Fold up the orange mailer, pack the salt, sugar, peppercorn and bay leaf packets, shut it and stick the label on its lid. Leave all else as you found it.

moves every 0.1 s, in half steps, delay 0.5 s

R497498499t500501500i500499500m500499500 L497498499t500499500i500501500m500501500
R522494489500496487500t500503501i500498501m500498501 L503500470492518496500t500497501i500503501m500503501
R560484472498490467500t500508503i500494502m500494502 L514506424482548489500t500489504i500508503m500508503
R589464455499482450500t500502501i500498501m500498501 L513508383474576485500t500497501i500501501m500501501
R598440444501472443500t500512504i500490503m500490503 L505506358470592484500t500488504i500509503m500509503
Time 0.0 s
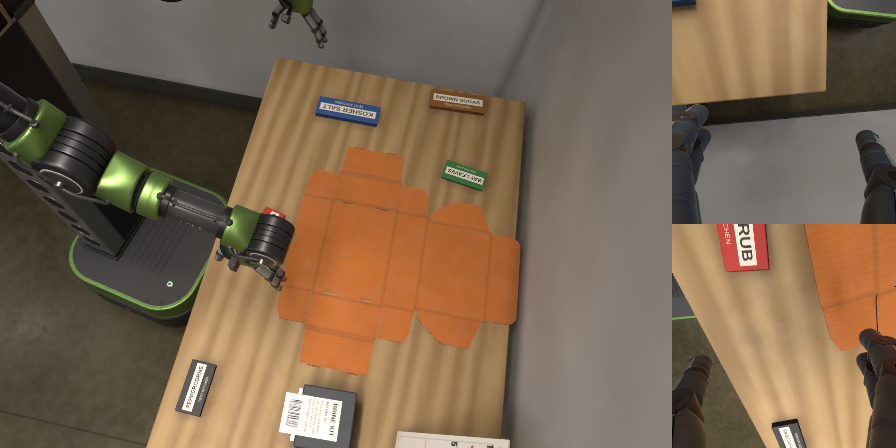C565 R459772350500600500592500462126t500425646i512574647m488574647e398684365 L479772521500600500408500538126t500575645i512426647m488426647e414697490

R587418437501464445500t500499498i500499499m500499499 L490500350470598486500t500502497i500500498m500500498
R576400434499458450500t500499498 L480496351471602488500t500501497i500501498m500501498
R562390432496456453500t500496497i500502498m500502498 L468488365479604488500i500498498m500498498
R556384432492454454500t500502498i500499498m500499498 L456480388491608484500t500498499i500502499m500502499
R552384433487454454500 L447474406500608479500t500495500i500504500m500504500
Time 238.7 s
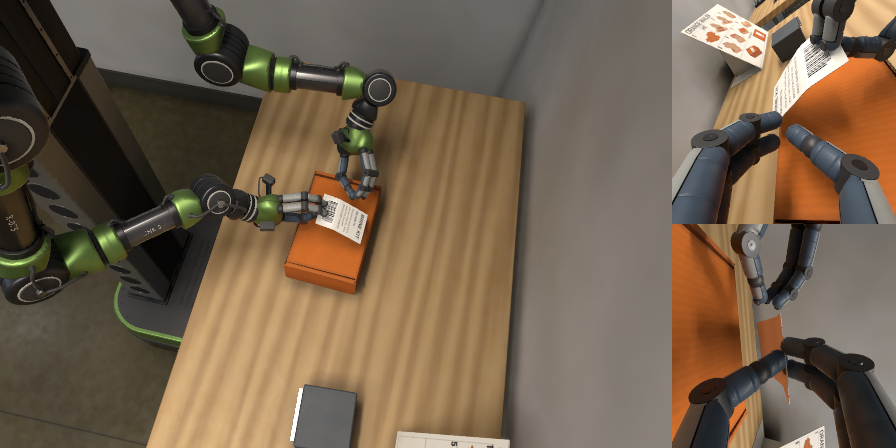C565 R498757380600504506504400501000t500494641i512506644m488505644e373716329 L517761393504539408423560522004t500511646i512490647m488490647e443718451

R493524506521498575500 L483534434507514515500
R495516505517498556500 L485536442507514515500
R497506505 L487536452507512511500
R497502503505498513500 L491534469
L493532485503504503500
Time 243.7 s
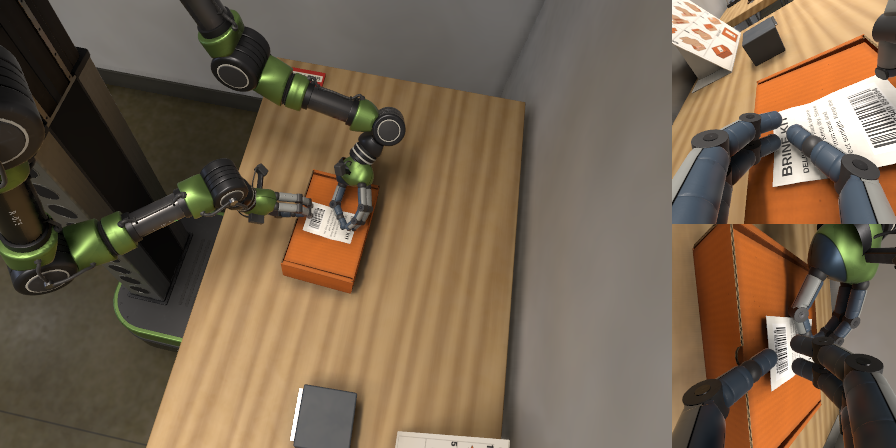C565 R488769384583554510555418486012t500485645i512514647m488514646e376717334 L513773379488543411419548534003t500511645i512490647m488491646e455714444

R481486414473492545500 L490506500
R486496417481494533500
R493506424
R497516431 L492506500
R499522443 L488506501
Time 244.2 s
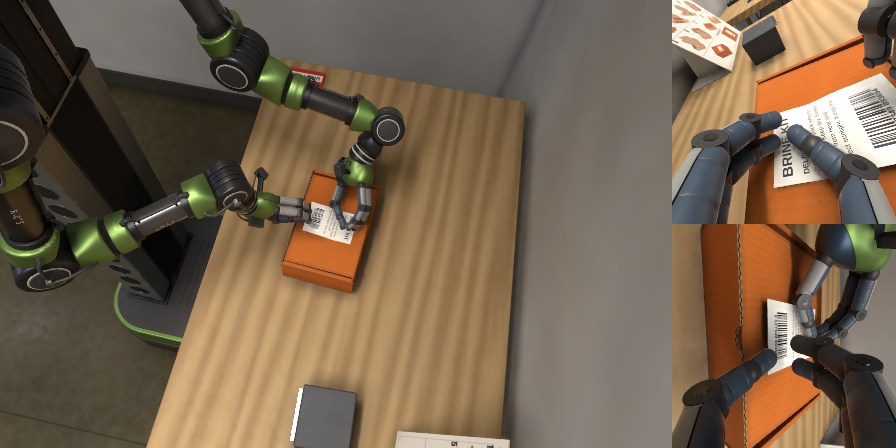C565 R486768379577563508564423494012t500485645i512514647m488514646e377718335 L513772379488544411419548534004t500511646i512490647m488491646e454715445

R499526461 L471508507
R499528478 L448508514500500500500
L431510520t500511503
R500510498 L419510522
Rt500497501 L417510523t500511503
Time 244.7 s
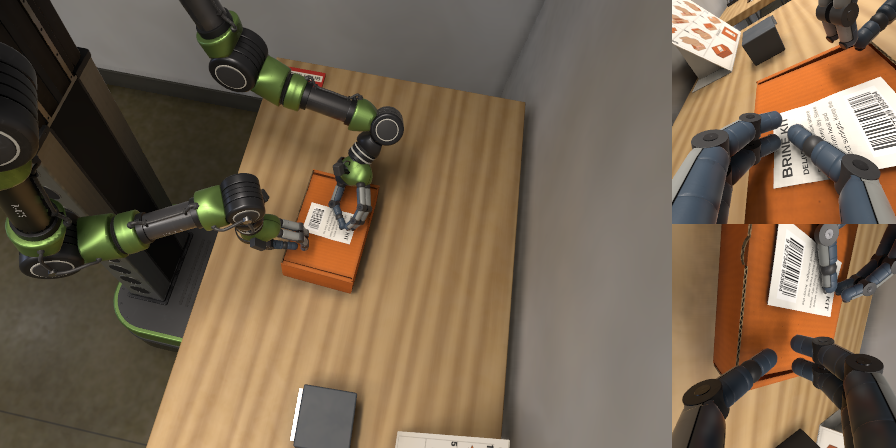C565 R485769363564576504576436503012t500485645i512514647m488514646e379719341 L512772379489544411419548534005t500512646i512490647m488491646e453715445

R500504500t500496501 L420510518
Rt500495502 L432508499t500510503
Rt500494502 L448508479
Rt500493502 L478506464
L507506459
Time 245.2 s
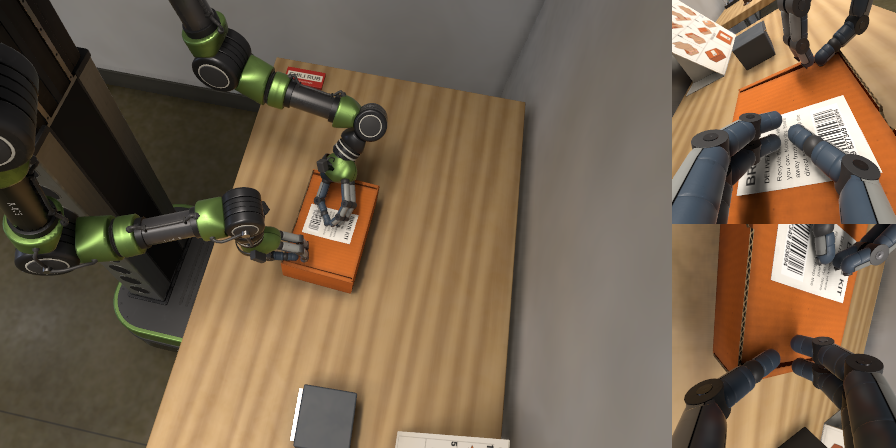C565 R485772359564576503576436504009t500488644i512514647m488514646e377718342 L502773381489544411419549534005t500512646i512490647m488491646e444718447

Rt500492503 L536506461t500509502
Rt500492503 L558506466
Rt500491503 L572506472t500506502
L575508479t500505502
Rt500490503 L572508492t500503501
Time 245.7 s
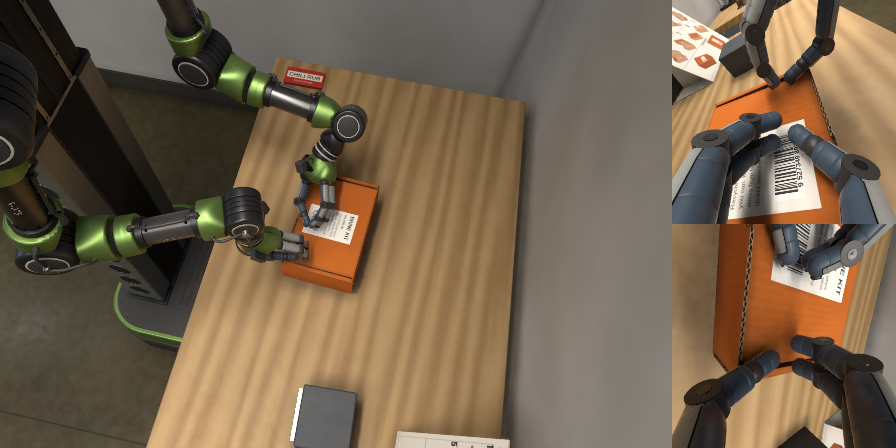C565 R485772359564576503576435504009t500488644i512514647m488514646e378718342 L492773379488544411419548534005t500513646i512490647m488491646e433720450

L563508508t500502501
Rt500489503 L550508532t500502501
L537508553t500502501
Rt500489503 L521508565t500502501
Rt500488503 L503508567
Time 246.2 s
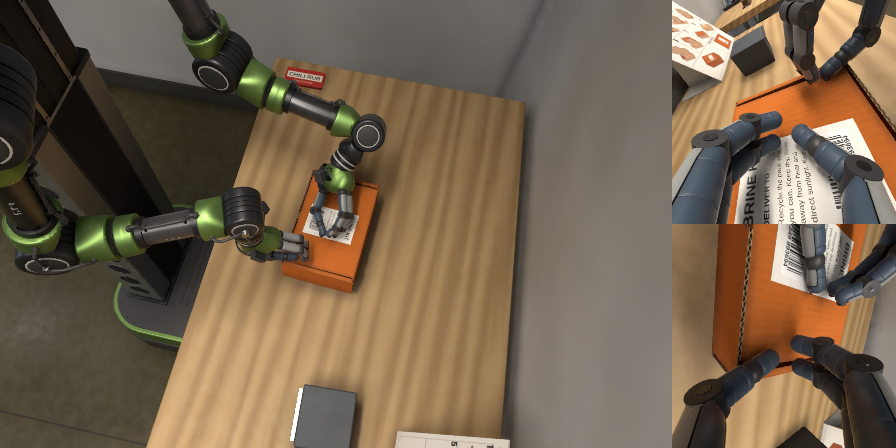C565 R485772359565576503576435504010t500487645i512514647m488514646e378718342 L502772374488543411419548534008t500516647i512490647m488491646e445717445

L475506555t500503501
L450506542
Rt500488503 L433506529
Rt500488504 L423506523500498498500t500506502
Rt500487504 L421506522499498496500
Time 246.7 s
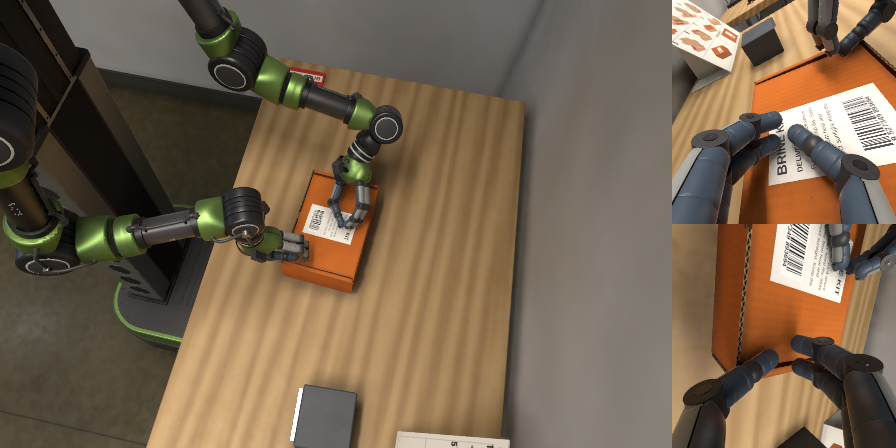C565 R485772359565576503576435503010t500486645i512514647m488514646e378718342 L512772381488543411419548534004t500511646i512490647m488491646e453715445

L425506521t500507502
L444504515500498498500
hold
Lt500508502
Rt500487504 L494504501
